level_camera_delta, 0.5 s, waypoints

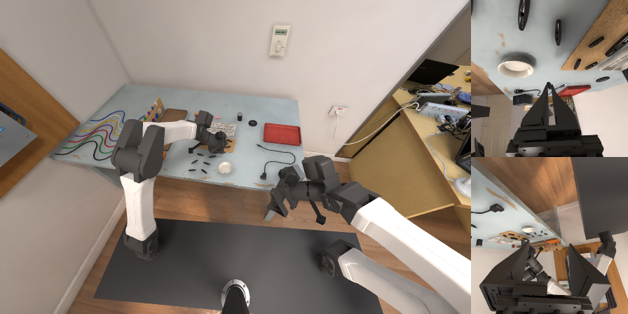R 139 544 198, -68 67 30, -54 -19 -82, 75. L -71 642 486, 65 74 17, -17 -8 98, 7. Camera 716, 0 82 58, 100 0 0

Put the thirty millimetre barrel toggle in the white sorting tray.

L454497678534451506495
